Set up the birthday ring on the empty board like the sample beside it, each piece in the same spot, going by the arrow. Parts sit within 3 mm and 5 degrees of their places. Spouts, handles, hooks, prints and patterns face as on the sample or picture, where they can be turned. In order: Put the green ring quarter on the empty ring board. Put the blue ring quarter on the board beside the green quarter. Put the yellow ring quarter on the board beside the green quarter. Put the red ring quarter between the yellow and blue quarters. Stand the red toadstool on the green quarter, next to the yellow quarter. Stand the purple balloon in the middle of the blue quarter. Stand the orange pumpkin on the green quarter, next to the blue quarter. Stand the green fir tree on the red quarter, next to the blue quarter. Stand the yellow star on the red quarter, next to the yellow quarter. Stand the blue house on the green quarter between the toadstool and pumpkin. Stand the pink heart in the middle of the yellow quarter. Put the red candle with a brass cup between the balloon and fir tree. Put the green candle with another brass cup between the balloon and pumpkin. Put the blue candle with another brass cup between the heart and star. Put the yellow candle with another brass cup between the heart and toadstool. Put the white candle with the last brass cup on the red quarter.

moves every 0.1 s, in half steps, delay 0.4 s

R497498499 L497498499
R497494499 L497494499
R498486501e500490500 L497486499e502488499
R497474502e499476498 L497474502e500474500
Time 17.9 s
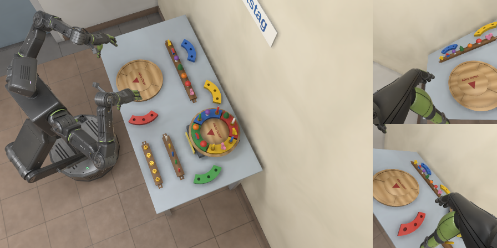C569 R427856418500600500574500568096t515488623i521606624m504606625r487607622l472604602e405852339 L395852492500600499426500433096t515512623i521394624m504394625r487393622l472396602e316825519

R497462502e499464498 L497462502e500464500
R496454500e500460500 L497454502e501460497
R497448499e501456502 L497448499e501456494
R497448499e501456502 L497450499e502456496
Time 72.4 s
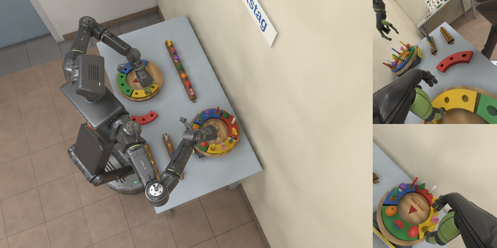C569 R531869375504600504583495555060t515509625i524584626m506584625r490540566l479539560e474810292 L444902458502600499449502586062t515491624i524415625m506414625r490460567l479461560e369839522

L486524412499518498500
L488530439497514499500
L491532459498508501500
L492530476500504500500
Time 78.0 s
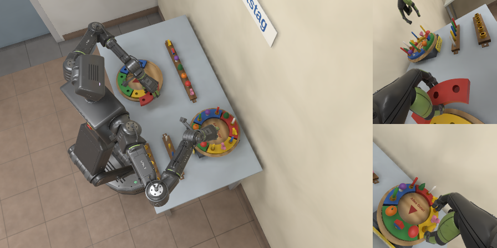C569 R531869376504600504583495555060t515509625i524584626m506584625r490540566l479539560e474810292 L454900452503600499414503551044t515483624i524425626m506424625r490458556l478458551e379847519

L502502586500448500500e473496502
L499506585500448500500t501482497i500509499r500499500
L496514585500450500500
L495524579502454499500
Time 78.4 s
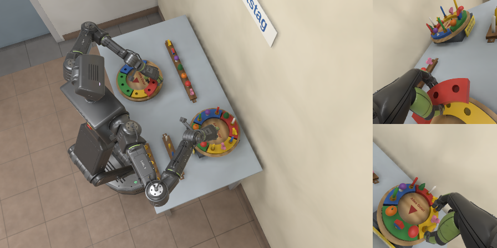C569 R531869376504600504583495555060t515509625i524584626m506584625r490540566l479539560e474810292 L456899471503600500401503513044t515483624i523425625m506424625r489458556l478458551e369847520

L492534564502462499500
L495536541500474500500
L498536523500486500500
L499532510502494499500t501483497i499508499m500508498
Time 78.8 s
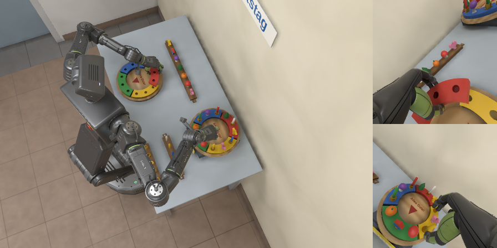C569 R531869375504600504583495555060t515509625i524584626m506584625r490540566l479539560e473810292 L457902490503600500403503475043t515483624i524425625m506424625r490457556l478458551e364847520

L498524504
L497518499
L497512499
Lt501484497
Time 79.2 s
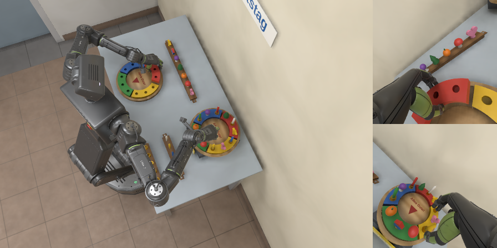C569 R531869376504600504583495555060t515509625i524584626m506584625r490540566l479539560e473810292 L456910498503600501409503459043t515483624i524425625m506424625r490457556l478458551e362852518

hold
hold
L497498499
L497502499499502503500
